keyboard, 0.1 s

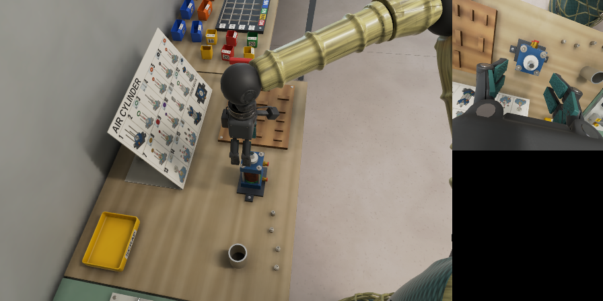R -2 744 516, 0 100 0, -19 0 -98, 80. Base. Camera 921, -5 83 56, 100 7 0

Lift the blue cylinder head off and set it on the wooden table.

> f3
